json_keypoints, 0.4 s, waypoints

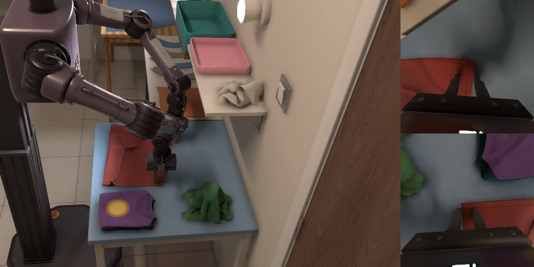R 417 -97 14, -2 0 -100, -100 0 2, 25. L 488 153 13, -4 2 -100, 85 -52 -4, 33. Base. Camera 301 -1248 1203, 17 76 -63, 99 -14 9
{"right": {"points": [419.3, -96.3, 133.9, 439.9, -96.7, 13.6, 394.6, -96.5, 14.3]}, "left": {"points": [492.7, 150.5, 133.3, 511.1, 138.9, 12.4, 465.8, 166.3, 14.4]}, "base": [0.0, 0.0, 0.000]}

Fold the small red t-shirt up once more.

{"right": {"points": [413.9, -96.8, 132.5, 425.6, -97.1, 12.3, 397.5, -97.0, 12.8]}, "left": {"points": [486.1, 154.7, 131.1, 501.4, 145.4, 10.5, 463.9, 168.1, 11.9]}, "base": [-0.2, 0.1, 0.000]}
